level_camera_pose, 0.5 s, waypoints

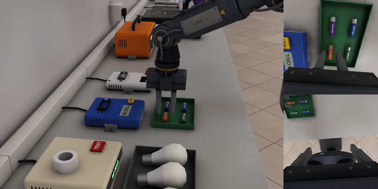R 292 206 1098, 0 100 0, 15 0 99, 110. L 69 454 905, 0 100 0, 99 0 -15, 28. Camera 492, 0 41 91, 100 0 0
R573552525500600500515500599110 L517613476500600500599500485028

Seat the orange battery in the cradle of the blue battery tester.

R573551524 L517618476500600500599500485028
